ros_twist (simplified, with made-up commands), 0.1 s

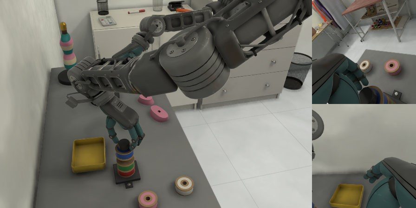R 364 -158 207, 16 62 -77, 97 -25 0, 96, tips 15 -12 123, 23 106 124, 6 106 125, -10 40 66. L 415 46 133, 0 -1 -100, 78 -63 1, 38, tips 15 -22 124, 23 -75 125, 6 -74 124, -10 -41 65. Base. Camera 517 650 702, -26 -77 -58, -95 31 0

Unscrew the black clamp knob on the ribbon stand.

right_twist: {linear: {x: 0.000, y: 0.000, z: 0.000}, angular: {x: 0.00, y: 0.00, z: 0.00}}
right_gripper: {position: 0.096}
right_thumb: {thumb_x: 0.000, thumb_y: 0.000, thumb_z: 0.000}
right_index: {index_x: 0.000, index_y: 0.000, index_z: 0.000}
right_middle: {middle_x: 0.000, middle_y: 0.000, middle_z: 0.000}
right_ring: {ring_x: 0.000, ring_y: 0.000, ring_z: 0.000}
left_twist: {linear: {x: 0.006, y: 0.003, z: 0.001}, angular: {x: 0.00, y: 0.00, z: 0.00}}
left_gripper: {position: 0.044}
left_thumb: {thumb_x: 0.001, thumb_y: 0.021, thumb_z: -0.001}
left_index: {index_x: 0.000, index_y: 0.000, index_z: 0.000}
left_middle: {middle_x: 0.000, middle_y: -0.010, middle_z: -0.002}
left_ring: {ring_x: 0.000, ring_y: 0.000, ring_z: 0.000}
cmd_vel: {linear: {x: 0.000, y: 0.000}, angular: {z: 0.00}}
